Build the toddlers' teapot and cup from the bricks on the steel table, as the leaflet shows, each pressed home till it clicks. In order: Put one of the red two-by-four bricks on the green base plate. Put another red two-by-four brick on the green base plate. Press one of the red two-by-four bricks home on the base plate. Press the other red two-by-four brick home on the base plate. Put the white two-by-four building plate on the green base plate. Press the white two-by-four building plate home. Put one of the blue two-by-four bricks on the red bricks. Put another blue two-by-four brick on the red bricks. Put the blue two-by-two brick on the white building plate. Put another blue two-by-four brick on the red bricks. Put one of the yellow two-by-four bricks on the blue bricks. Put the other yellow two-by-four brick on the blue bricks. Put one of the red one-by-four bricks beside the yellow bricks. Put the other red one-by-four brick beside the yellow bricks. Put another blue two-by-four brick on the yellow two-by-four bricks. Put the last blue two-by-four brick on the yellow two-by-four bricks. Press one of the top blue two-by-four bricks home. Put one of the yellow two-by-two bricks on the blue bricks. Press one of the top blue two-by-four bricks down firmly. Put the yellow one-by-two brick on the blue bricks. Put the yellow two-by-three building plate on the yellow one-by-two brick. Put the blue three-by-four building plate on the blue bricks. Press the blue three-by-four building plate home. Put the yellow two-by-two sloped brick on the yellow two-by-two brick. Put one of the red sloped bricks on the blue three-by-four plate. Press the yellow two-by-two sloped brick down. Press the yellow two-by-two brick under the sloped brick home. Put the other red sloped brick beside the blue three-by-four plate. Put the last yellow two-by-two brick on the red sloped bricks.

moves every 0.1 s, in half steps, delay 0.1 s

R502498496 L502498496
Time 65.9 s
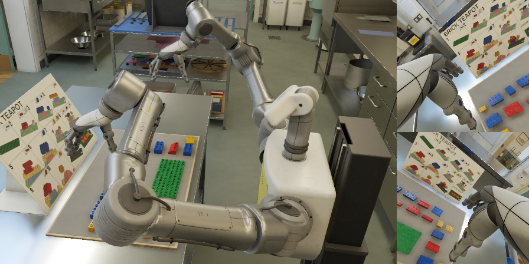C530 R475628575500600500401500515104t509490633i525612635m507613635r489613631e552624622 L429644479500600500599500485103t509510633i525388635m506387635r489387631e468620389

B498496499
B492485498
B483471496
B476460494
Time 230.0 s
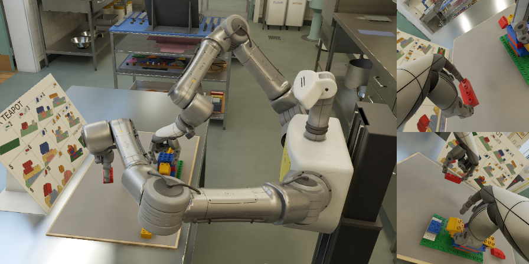C530 R475678519500600502404500527031t513519634i521586636m507547574r489544566e531586581 L428685506500600500523500403039t512488634i516414635m507452568r489454560e485635411

R499480506513556503500t498489500i498510500 L494498405500484500500t501483498e533500439
R499484513513556503500t498489500i498510500r500500502 L497500433498488499500t501483498
R500488516514556505500t498489500i499510500 L500498455498492499500t501482498
R499492521514556507500t499490500i500510499m499500501 L501498477t501482498
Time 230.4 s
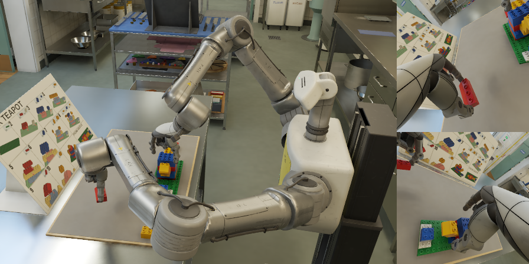C530 R474674520501599511422494562053t511504634i517601636m507547579r489543571e530583566 L427685485500600501535501406039t512488634i517414635m507452568r489454560e493635396

R498494519512556509500t498490499i500508498 Lt501482498
R498498519512556509500t499493499i500504499 L502498500t501482498
R501500520515556511500e482522442 Lt501482498
R501498520515554511500e483524444 Lt501482498
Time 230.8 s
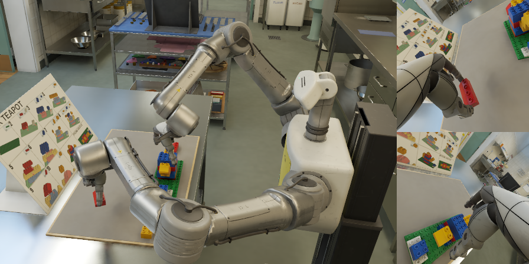C530 R473673524501598519453484587070t509491633i516610635m506547580r489543571e528585555 L427685481500600500536500407039t512488634i517414635m507452568r489454560e494635394

R500498518513554513500e481528453 Lt501482498
R500504516511550514500e476532460 Lt501482498
R499510513511546512500 Lt501482498
R500508508508530508500 Lt501482498
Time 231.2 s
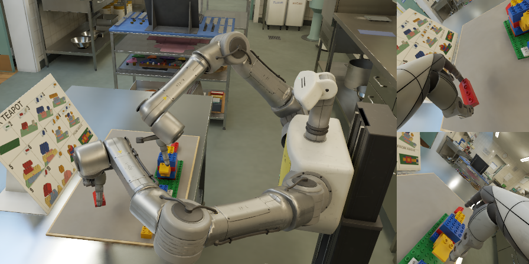C530 R473674528501596527491473596073t509490633i516612634m506547580r489543571e525590545 L427685481500600500536500407039t512488634i517414635m507452568r489454560e494635394

Lt501482498
Lt501482498
Lt501482498
R502498501500500500500 Lt501482498
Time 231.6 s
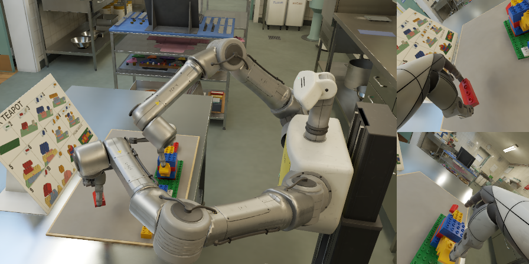C530 R473675529502595531505469595073t509490633i516612634m506547580r489543571e523592543 L427685481500600500536500407039t512488634i517414635m507452568r489454560e494635394

Lt502482498
Lt502482498
L501498504t502482498
Lt502482498
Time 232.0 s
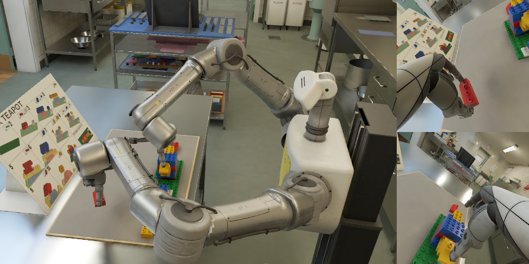C530 R473675529502595531505469595073t509490633i516612634m506547580r489543571e523593543 L427685481500600500536500407039t512488634i517414636m507452568r489454560e494635394

Lt502482498
Lt502482498
Lt502482498
R502502501 Lt502482498
R503508503 Lt502482498
R504512507 Lt502482498
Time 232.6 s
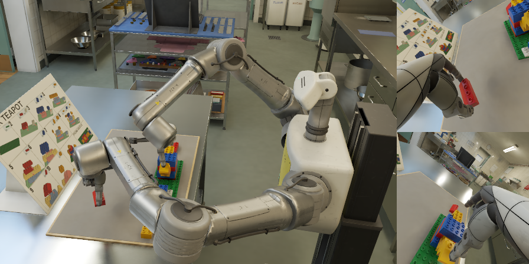C530 R473675529502595531505469595073t509490633i516612634m506547580r489543571e523593542 L426685482500600500536500407039t512488634i517414636m507452568r489454560e494635394

R503512512 Lt502482498
R503508512
R504506509
R504504509
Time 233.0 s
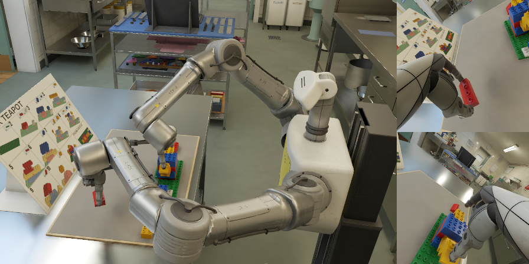C530 R473677531502595531505469595074t509489633i516612634m506547580r489543571e522593543 L426685482500600500536500407039t512488634i517414636m507452568r489454560e494635394

R504504507
hold
Rt500505502
Rt501506502
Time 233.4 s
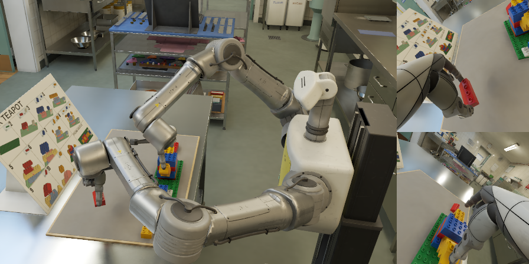C530 R473678531502595530506470595077t508486632i516612634m506547580r489543571e522593544 L426685482500600500536500407039t512488634i517414636m507452568r489454560e494635394

R502500501
R503494493502498500500t501507502
R503486493t501507502
R503476503500498500500
